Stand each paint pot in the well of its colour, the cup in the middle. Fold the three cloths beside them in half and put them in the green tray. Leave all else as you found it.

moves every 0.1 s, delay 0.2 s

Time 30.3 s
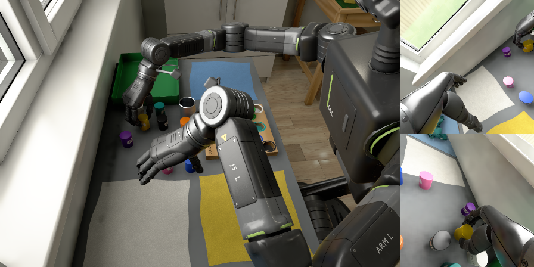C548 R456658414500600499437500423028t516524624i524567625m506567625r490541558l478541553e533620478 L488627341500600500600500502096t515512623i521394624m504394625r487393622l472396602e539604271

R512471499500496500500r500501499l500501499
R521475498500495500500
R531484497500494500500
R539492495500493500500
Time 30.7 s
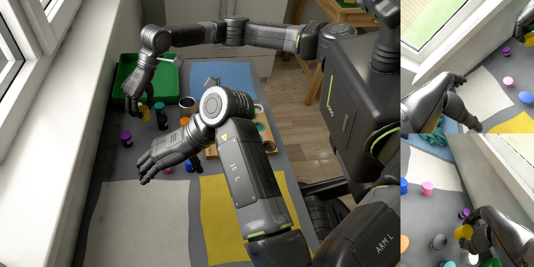C548 R460647414500600500439500420028t516524624i524567625m506567625r490542556l478542551e534615480 L488627341500600500600500502096t515512623i521394624m504394625r487393622l472396602e539604271

R543495495500493500500t501512497i499493498m500494498r500501500
R544496495500493499500t501514497m500493498e515499518
R546496494500493499500i499492498e515498517
R547496496500493499500e516499517
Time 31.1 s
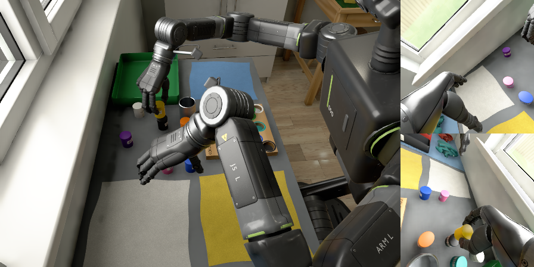C548 R476644412499600500447500415027t516525624i524567625m506567625r490542556l478542551e540616488 L488627341500600500600500502096t515512623i521394624m504394625r487393622l472396602e539604271

R547498500500492499500e518500518
R547499507500492500500
R544500513500492500500
R543501518500493499500
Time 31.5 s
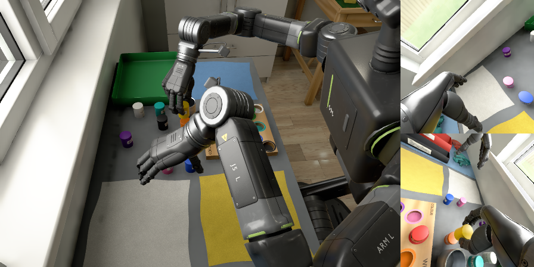C548 R495643411500600500456500410027t516525624i524567625m507567625r490543556l478542551e548615496 L488627341500600500600500502096t515512623i521394624m504394625r487393622l472396602e539604271

R541502520500493499500
R539502519500493499500
R538501518500493499500
R535501517500494499500
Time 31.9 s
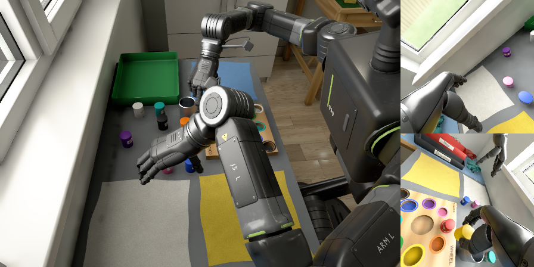C548 R512644418499600500466500406027t516525624i524567625m507567625r490543556l478542551e562614505 L488627341500600500600500502096t515512623i521394624m504394625r487393622l472396602e539604271

R532502516500494500500
R528506513500495500500
R522512510
R514517506
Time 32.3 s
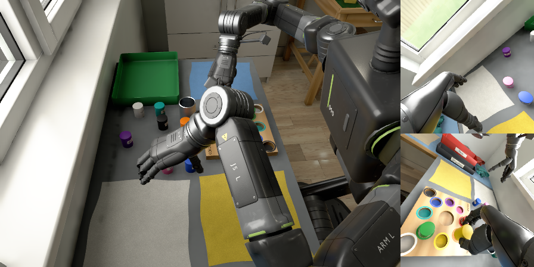C548 R525645425500600500473500404027t516525624i524567625m507567625r490543556l478542551e572612511 L488627341500600500600500502096t515512623i521394624m504394625r487393622l472396602e539604271

R507518503500500499500
R502514500
R501507500
hold
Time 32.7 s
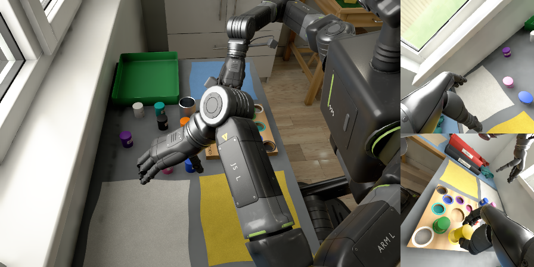C548 R531652428500600500476500403027t516525624i524567625m507567625r490543556l478542551e580611513 L488627341500600500600500502096t515512623i521394624m504394625r487393622l472396602e539604271

hold
hold
R501500500
R500502500
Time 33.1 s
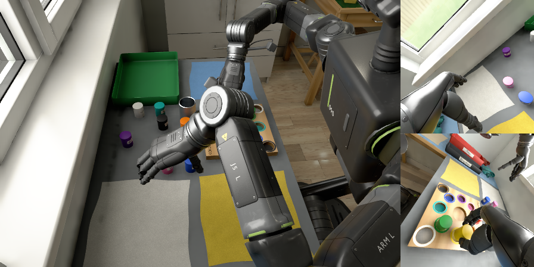C548 R531654428500600500476500403027t516525624i524567625m507567625r490543556l478542551e581611513 L488627341500600500600500502096t515512623i521394624m504394625r487393622l472396602e539604271

R500505500
R501506500
R501506500t502514497
R501506500
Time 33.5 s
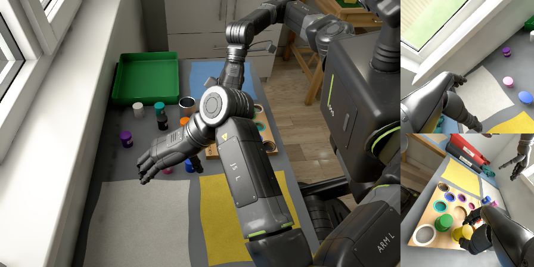C548 R531656428500600500476500403027t516525624i524567625m507567625r490543556l478542551e581612513 L488627341500600500600500502096t515512623i521394624m504394625r487393622l472396602e539604271

R501506499
R501505499
R501504499
R501503500
